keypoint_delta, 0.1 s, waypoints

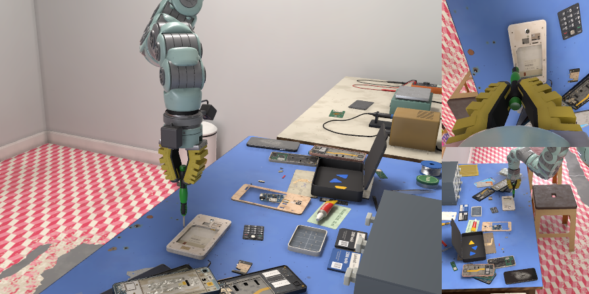R -60 348 822, 1 100 -1, 93 -1 -37, 7. Camera 472, 1 33 94, 100 -3 0

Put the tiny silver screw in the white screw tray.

R500501499516500511486500494
